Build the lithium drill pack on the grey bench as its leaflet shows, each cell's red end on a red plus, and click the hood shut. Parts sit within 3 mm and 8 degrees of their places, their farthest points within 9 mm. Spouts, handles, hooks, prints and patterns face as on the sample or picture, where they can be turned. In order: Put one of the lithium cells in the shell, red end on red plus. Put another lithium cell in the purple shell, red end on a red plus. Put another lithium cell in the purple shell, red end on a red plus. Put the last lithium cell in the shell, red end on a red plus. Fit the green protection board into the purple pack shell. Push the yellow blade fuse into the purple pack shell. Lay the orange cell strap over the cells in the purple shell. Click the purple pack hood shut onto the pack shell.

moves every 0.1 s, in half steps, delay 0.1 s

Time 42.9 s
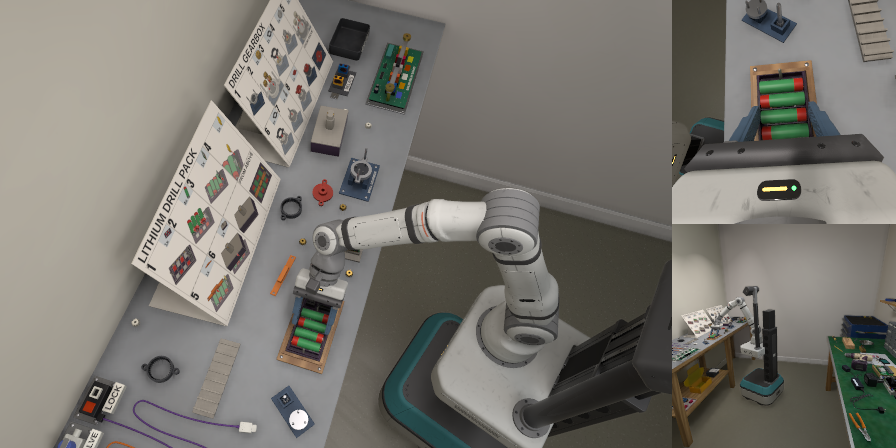C561 R495789341481578440404499529073e579690357

hold
hold
hold
R500492500
R500484502
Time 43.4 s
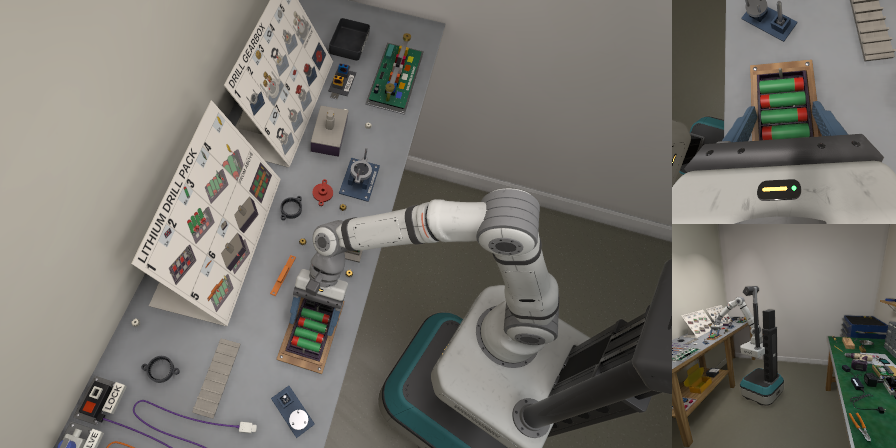C561 R496789341481578441404499529081e579689357

R503470510502504500500
R508460519502514498460
R516450536506528497460
R522450554508542497460
R528456567508558495460
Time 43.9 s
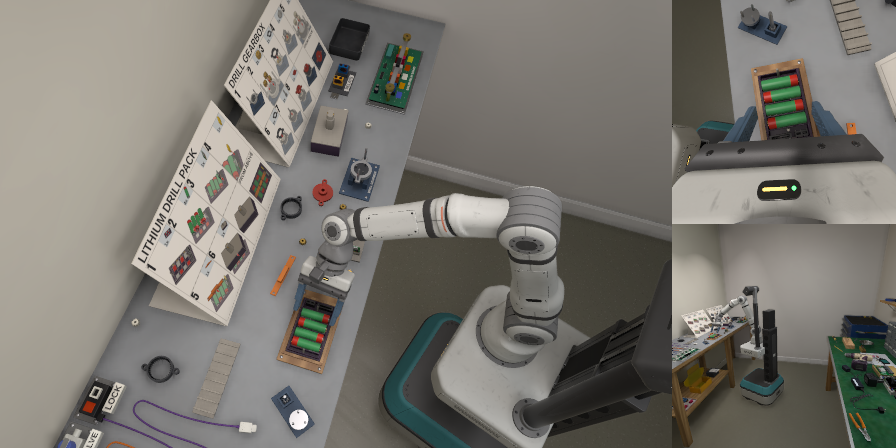C561 R498780346474580446409499542074e587686356

R530466575506568495460
R533476579506570495460
R533482581504572498500
R533488581502572498500
R535494581500572498500
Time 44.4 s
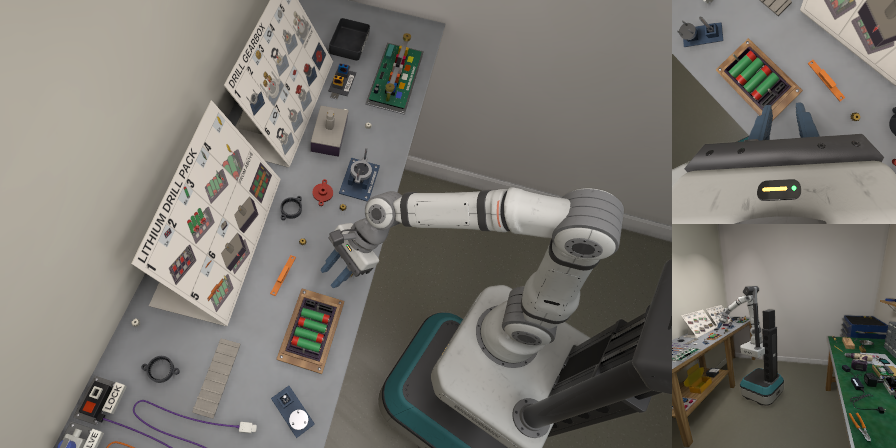C561 R506772367451583473452500588029e609680352

R535502581500572500500
R537510580500570502500
R534518575500562502500
R529522565500552502500
R521520546500534502500
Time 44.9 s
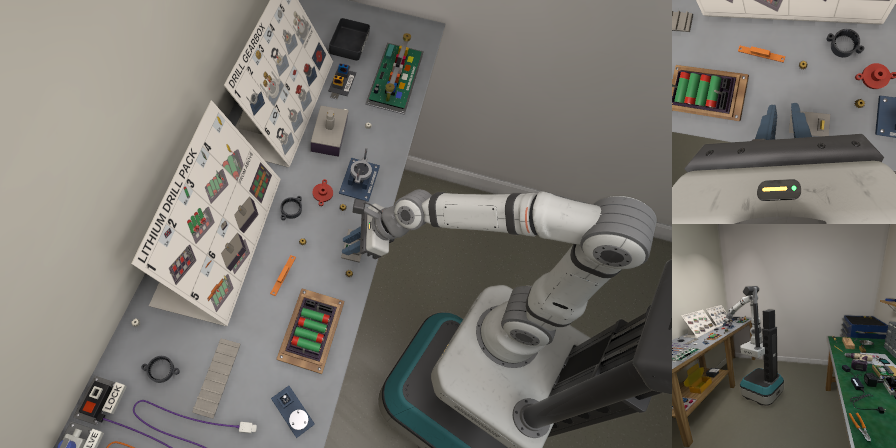C561 R516774387444583506511501599021e620679348

R515514525500520502500
R507508511
R502502504502502500500
hold
hold
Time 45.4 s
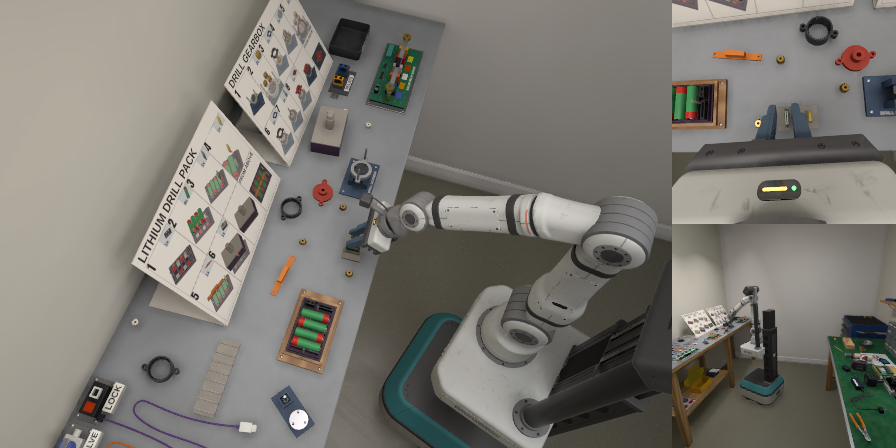C561 R518777392444582513524500597021e620679348

R500508500
R500516502
R502528502
R502536502500502500500
R502540500
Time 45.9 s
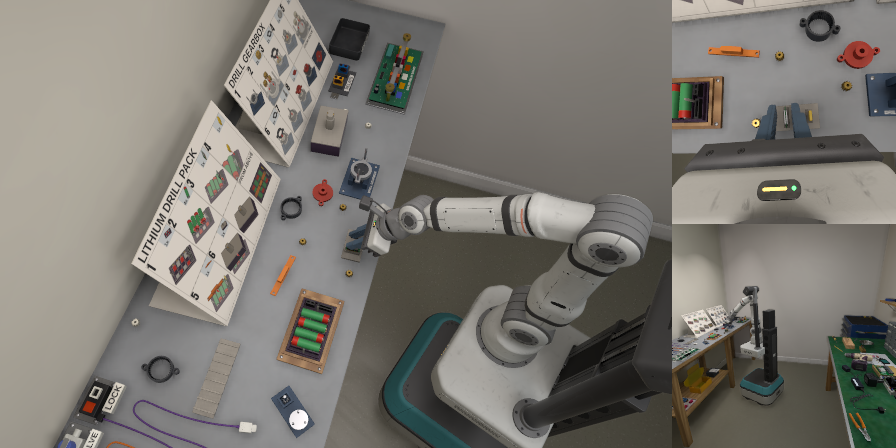C561 R519781392444582513524500597021e618679349

R500536500
R500526500
R502516500
R502506500
hold
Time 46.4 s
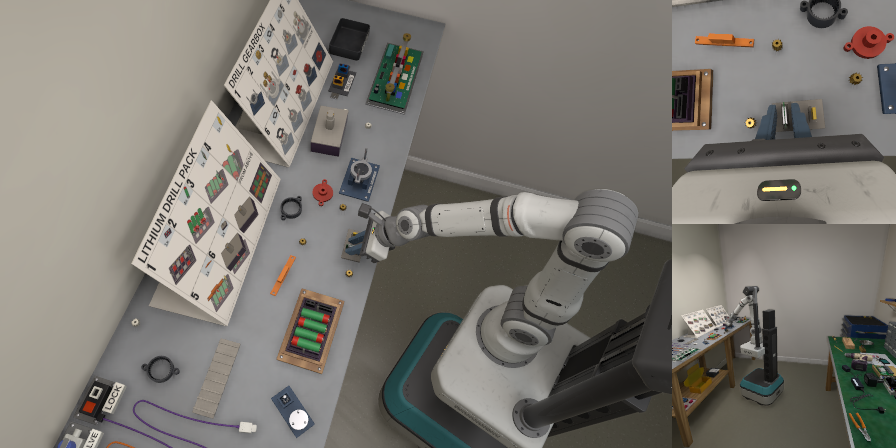C561 R519788392444582514524500597021e614680351

hold
R500500500500500500479
hold
hold
hold
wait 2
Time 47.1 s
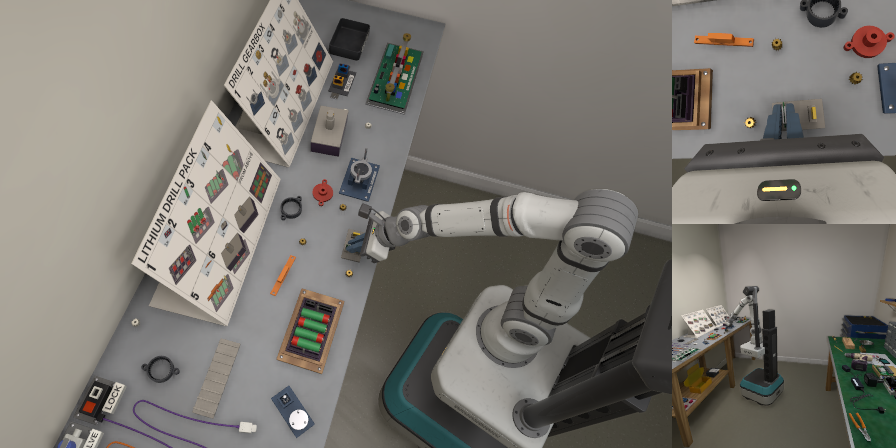C561 R519788393444582514525500597006e613680351

hold
hold
R500496500
R500492500
R500484500
R498476498
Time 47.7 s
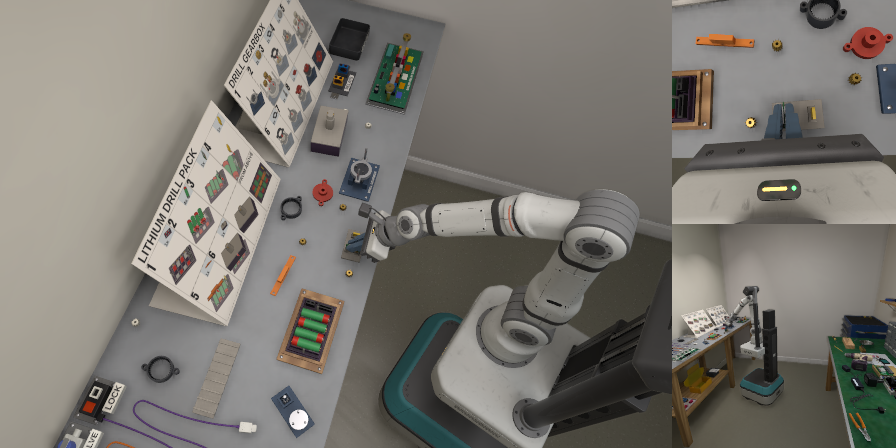C561 R519787392444582514524500597005e614679351

R495466492
R492462481
R483458460
R473458437500502500500
R465462419
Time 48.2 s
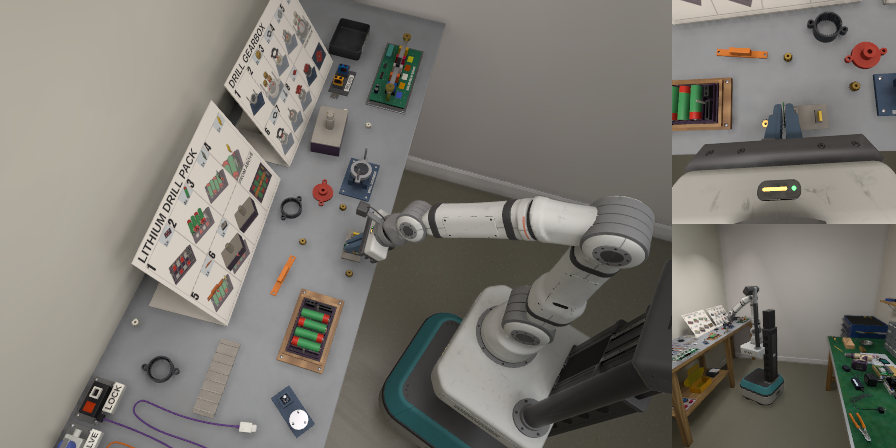C561 R516778386444582514525500597005e619679348

R460472408498504500500
R457488404498504500500
R457500404
R463512416498502500500
R470518429
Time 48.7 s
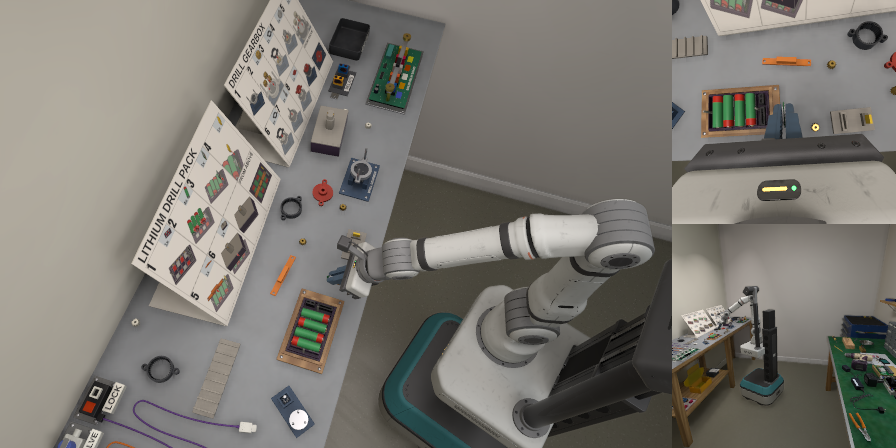C561 R506774362445582516527500596005e619679347

R481520452500502500500
R489514473
R495506489
R500502498
hold
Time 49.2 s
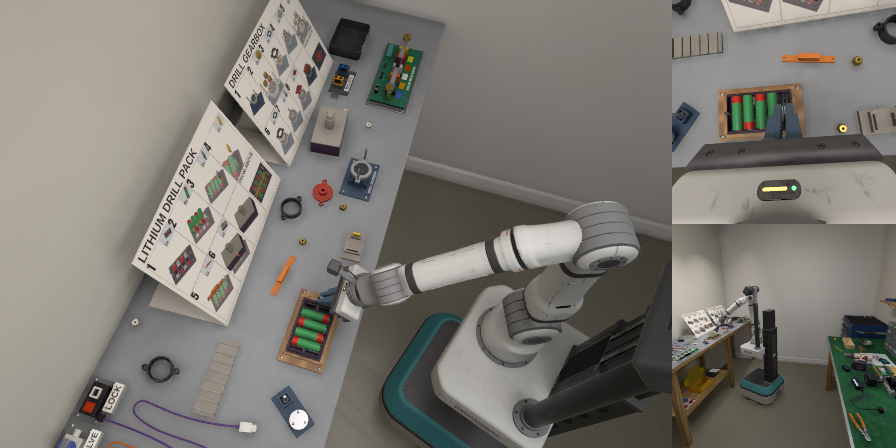C561 R502777353445582516528500596005e612680346

hold
R500512500
R502522502
R502530502
R502530502
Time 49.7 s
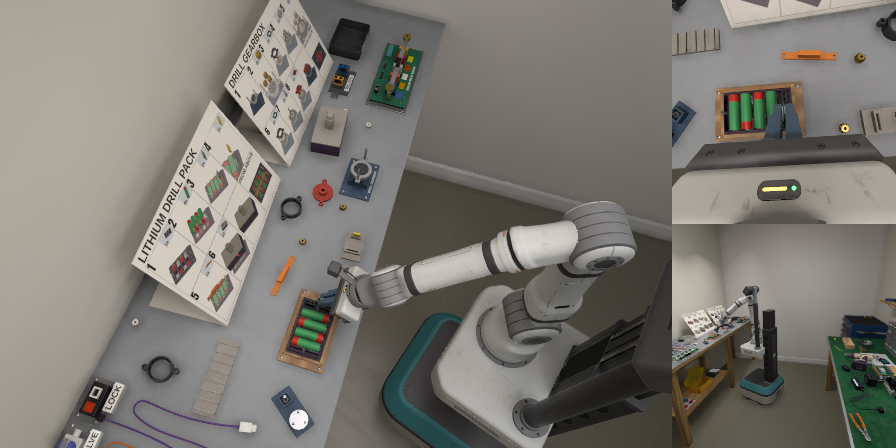C561 R502780354445582516528500596005e611680346

R500526500
R500520500
R500514500
R502512500500500498500
R502508500
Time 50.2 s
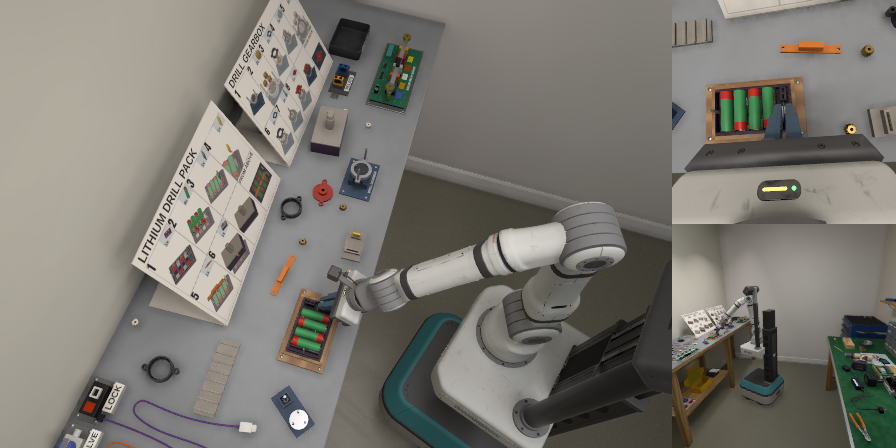C561 R502785354445582516528500596005e607680346

R502508500
hold
hold
R500506500
R500502500500502498512
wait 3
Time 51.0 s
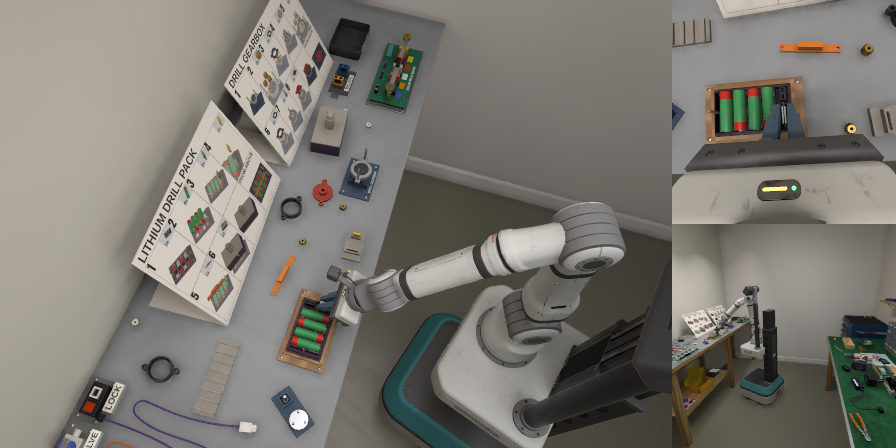C561 R502786354446582517529500596013e607680346

hold
hold
R500492500
R500484502
R503472508
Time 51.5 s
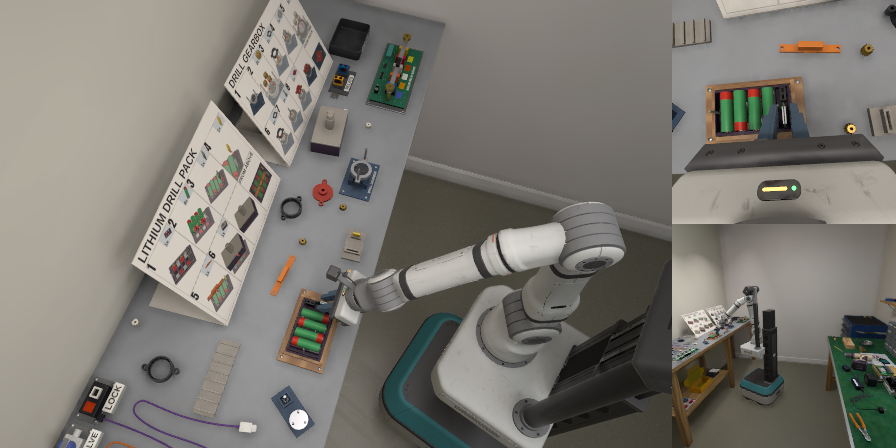C561 R502785354446582517529500596017e607680346

R508460519500498500503
R517452542500498502500
R525452564
R533464583500498502500
R539478596500498504500
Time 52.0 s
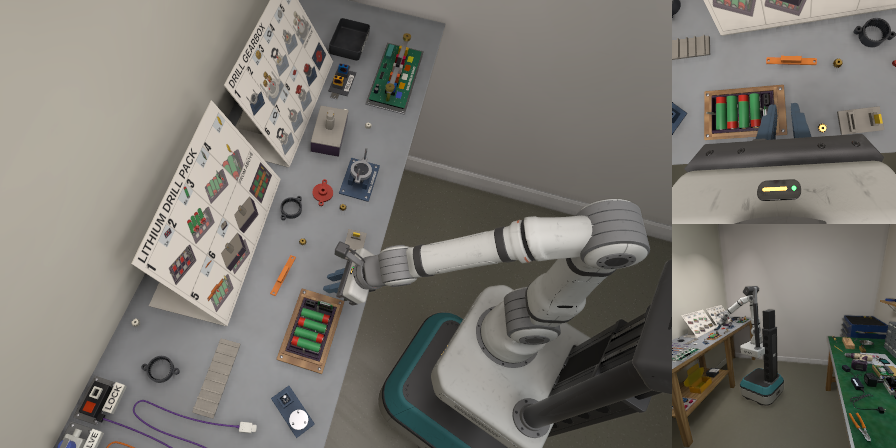C561 R506774364445582516528500596020e617679347

R542492604502498504500
R541504602502496504500
R539516598
R537524595502498502500
R531530581502498502500
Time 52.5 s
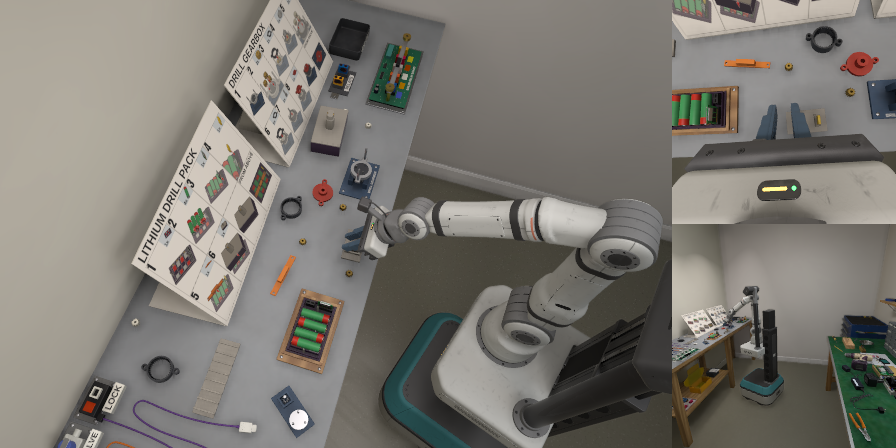C561 R517774390441580515526501597020e622679347

R525532564
R517526542
R511518523
R505508510
R502502502500500502500
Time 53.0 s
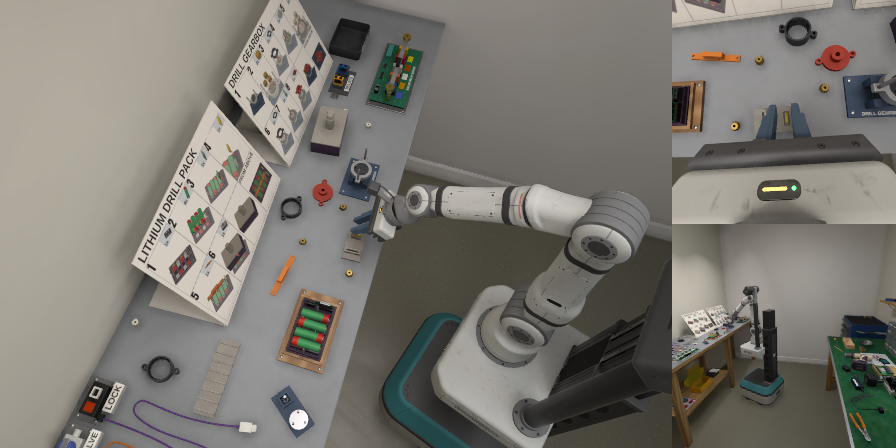C561 R522780403441579515525500597020e617679350

hold
hold
R500506500
R500514500
R500524500
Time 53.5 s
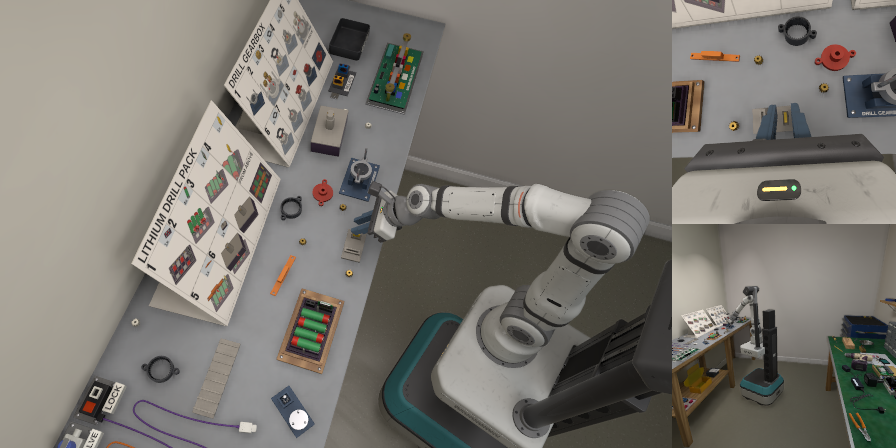C561 R522781403440579515525501597020e617679351

R498532500502500498500
R498534500
R500530498500500500500
R502522500
R500514500
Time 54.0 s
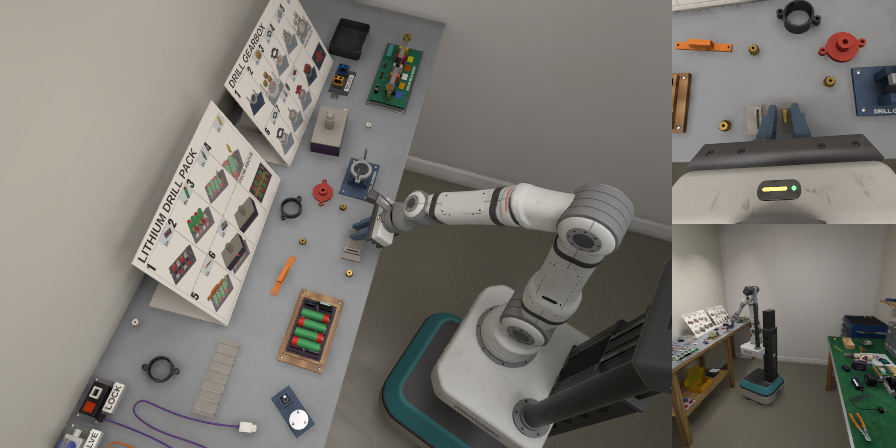C561 R522789403441579515525500597020e612680354

R500506500
hold
hold
R500500500500500500480
hold
hold
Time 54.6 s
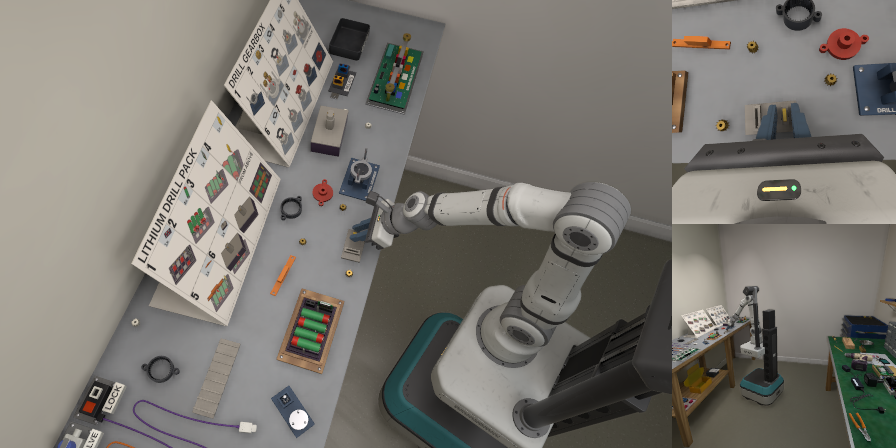C561 R522790403440579515525500597020e611680355

hold
hold
hold
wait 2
R500496500
R500490500
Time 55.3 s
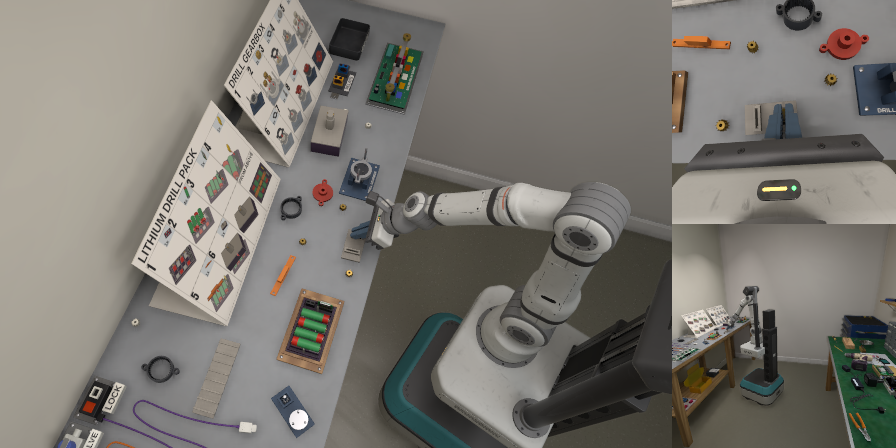C561 R522790403441579515525500597004e611680355

R497478494
R494468485
R486458465
R478454448
R472454431500502500500
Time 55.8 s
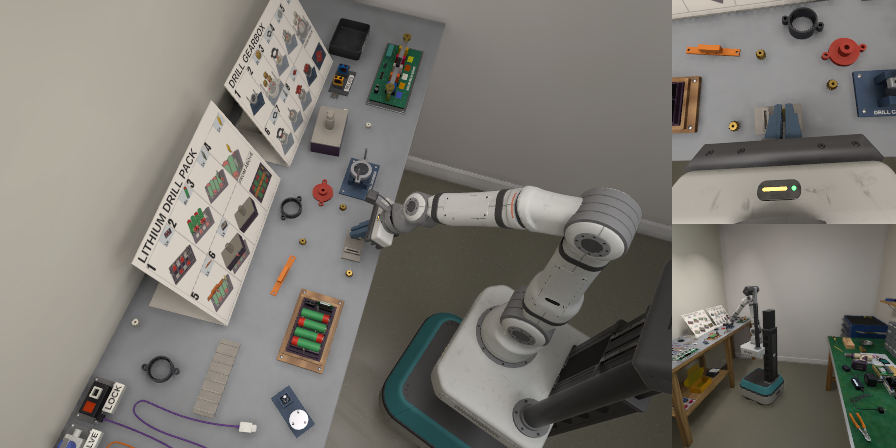C561 R520784399441579515525500597004e615679351

R467458419
R464464409500502500500
R461472404498502498500
R459482398498504498500
R456494396
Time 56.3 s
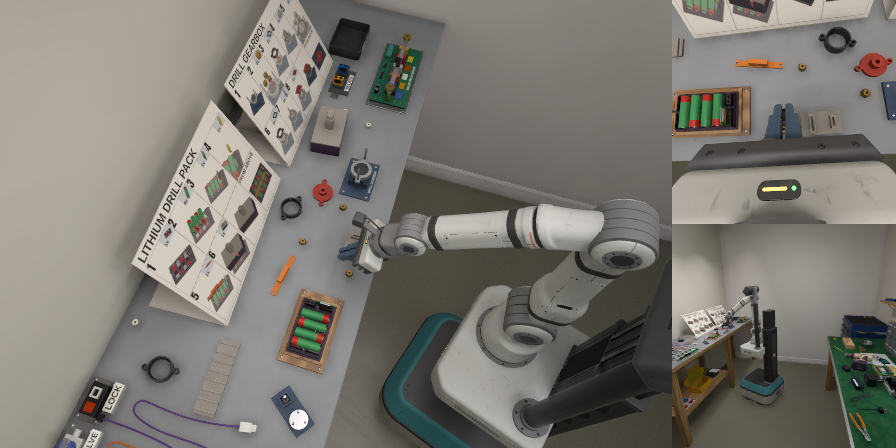C561 R511774378441579516526499596004e622679347

R461508404500502500500
R467516419
R478518444498502500500
R487516469
R495508489
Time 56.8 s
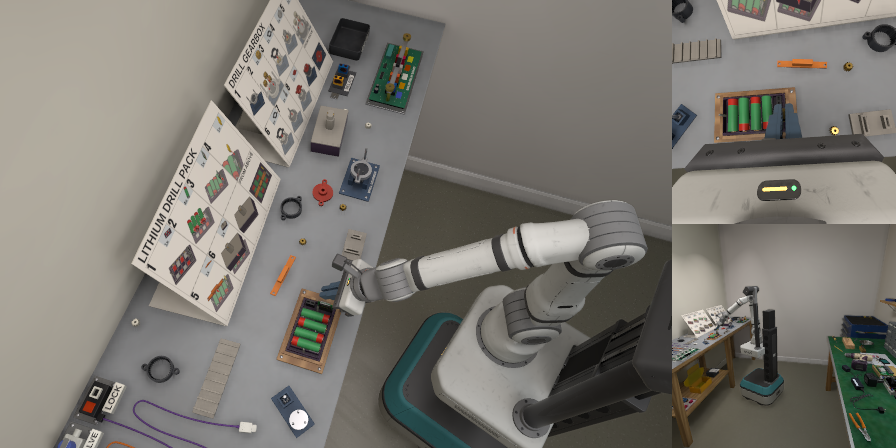C561 R502775355442580518528499596004e614679346

R500502496
hold
hold
R489502505
R477506509
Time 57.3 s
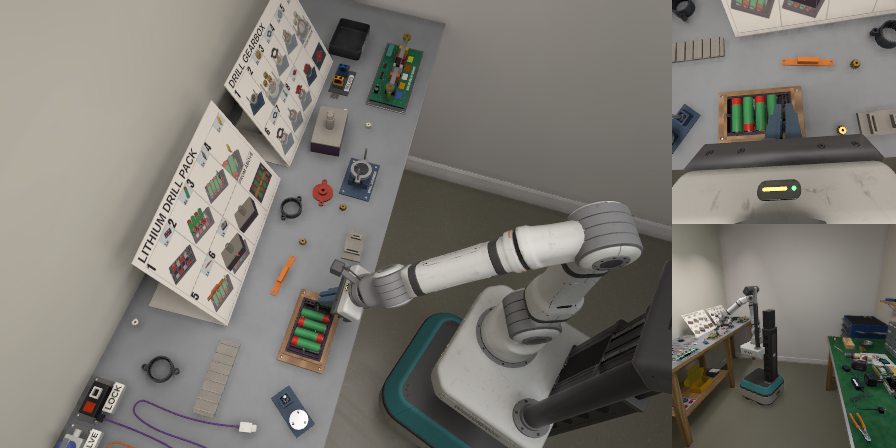C561 R502777354442580517529500596004e613679346

R465512510
R463516512
R473522509
R486528504500500502500
R498528500
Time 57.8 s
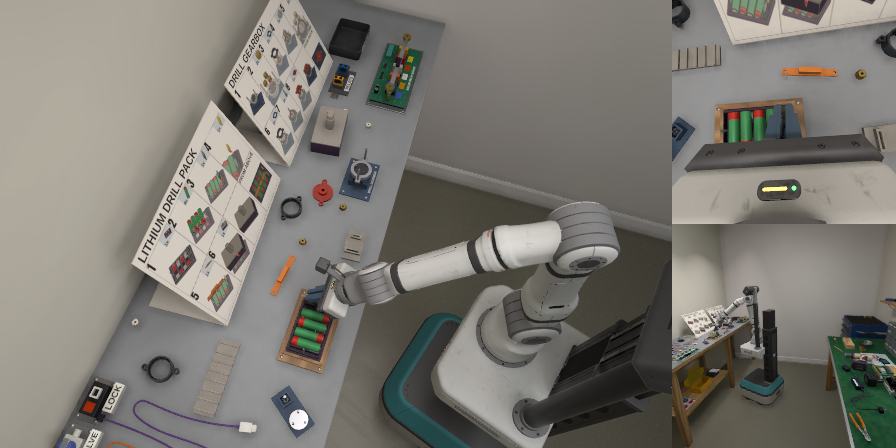C561 R494780356442580517529500596004e604681346

R500526500
R500522500
R500520500
R502518500
R500520500
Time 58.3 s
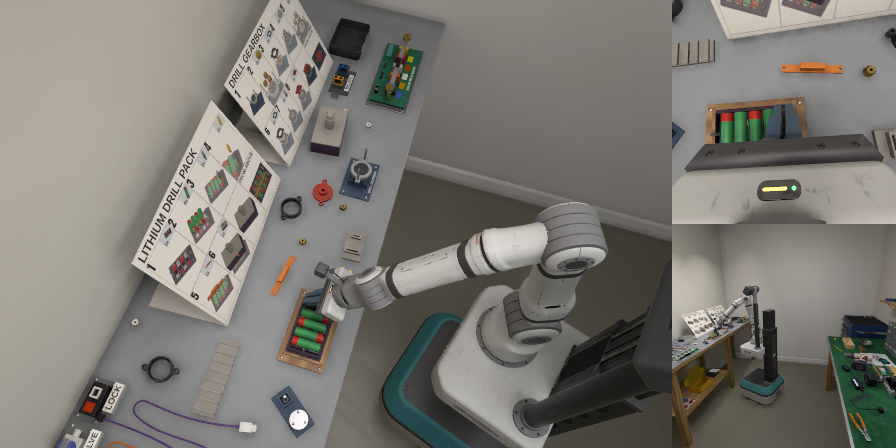C561 R493785356441579518529500596004e600681346

R500520500
hold
hold
R500508500
R500504500500500496512
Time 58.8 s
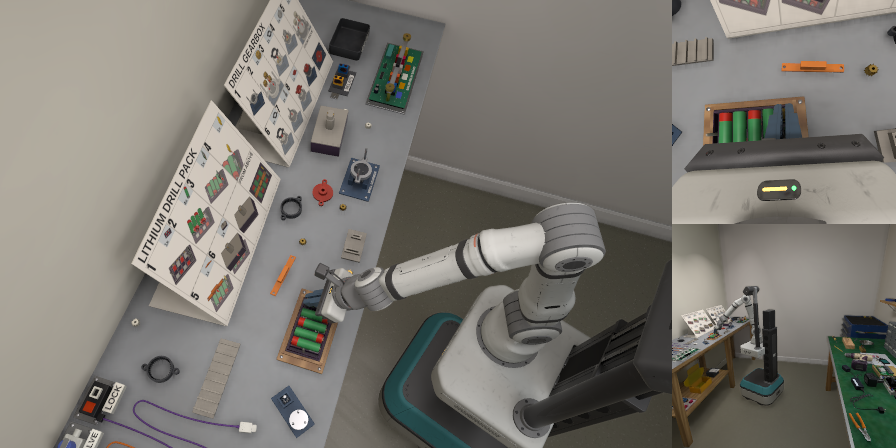C561 R493787356441579518529500596004e599682346

R500502500
hold
hold
hold
hold
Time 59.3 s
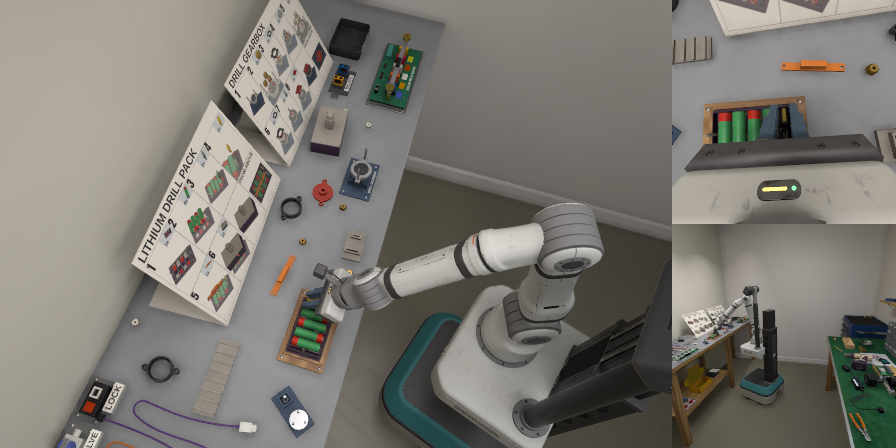C561 R493787356442580518529500596016e599682346

R500494500
R500484500
R498472502496502502500
R496466504490506503510
R493466507482512504500
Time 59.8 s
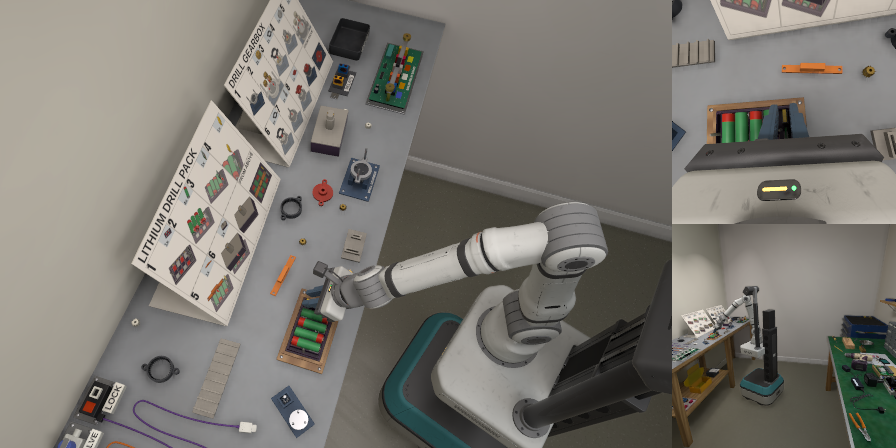C561 R493784356442580517529501596016e601681346

R489468509474516505500
R487476511464522504500
R485484514456526503500
R483490514452530501500
R481492514448532500500
